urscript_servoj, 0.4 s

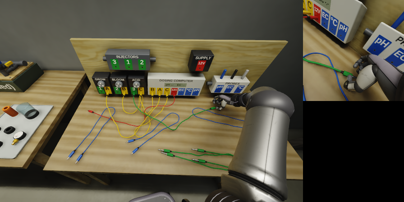R joints 112 43 -25 56 -113 52 104, 512 -493 29, 5 37 -93, 99 -13 0, 15, tips 14 20 91, 14 59 91, 5 36 63, -9 34 55. Torso joints 711. Base. Head -12 48. Camera 128 -19 602, 66 -14 -74, -21 -98 0
servoj([1.9551, 0.7488, -0.4355, 0.9834, -1.9755, 0.9059, 1.8068])
rq_move(208)
set_thumb([0.014, 0.020, 0.091])
set_index([0.014, 0.059, 0.091])
set_middle([0.005, 0.036, 0.063])
set_ring([-0.009, 0.034, 0.055])
set_torso([0.711])
set_base([0.000, 0.000, 0.0000])
set_head([-0.2086, 0.8361])

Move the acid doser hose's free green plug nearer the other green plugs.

servoj([1.8867, 0.7689, -0.3468, 0.9811, -1.9620, 0.8553, 1.7559])
rq_move(209)
set_index([0.014, 0.059, 0.092])
set_ring([-0.009, 0.034, 0.054])
set_base([0.000, 0.000, -0.0001])
